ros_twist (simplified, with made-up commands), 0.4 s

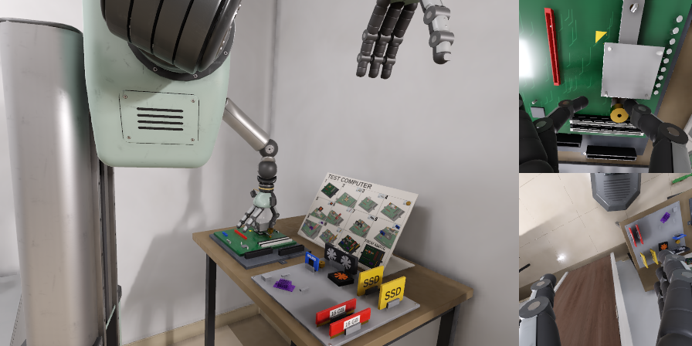R 386 -142 573, 0 0 -100, 0 100 0, 126, tips 0 -75 145, 23 74 147, 0 74 147, -23 74 147. L 366 576 56, 0 1 -100, 94 35 0, 45, tips 0 33 145, 23 -103 129, 0 -30 146, -23 -102 129. Base. Camera 91 -561 482, 21 96 -18, 98 -20 5

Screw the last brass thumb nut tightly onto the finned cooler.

right_twist: {linear: {x: -0.001, y: 0.000, z: 0.000}, angular: {x: 0.00, y: 0.00, z: 0.00}}
right_gripper: {position: 0.126}
right_thumb: {thumb_x: 0.000, thumb_y: 0.000, thumb_z: 0.000}
right_index: {index_x: 0.000, index_y: 0.000, index_z: 0.000}
right_middle: {middle_x: 0.000, middle_y: 0.000, middle_z: 0.000}
right_ring: {ring_x: 0.000, ring_y: 0.000, ring_z: 0.000}
left_twist: {linear: {x: 0.036, y: -0.064, z: 0.077}, angular: {x: 0.00, y: 0.00, z: -0.30}}
left_gripper: {position: 0.045}
left_thumb: {thumb_x: 0.000, thumb_y: 0.000, thumb_z: 0.000}
left_index: {index_x: 0.000, index_y: 0.000, index_z: 0.000}
left_middle: {middle_x: 0.000, middle_y: 0.000, middle_z: 0.000}
left_ring: {ring_x: 0.000, ring_y: 0.000, ring_z: 0.000}
cmd_vel: {linear: {x: 0.000, y: 0.000}, angular: {z: 0.000}}
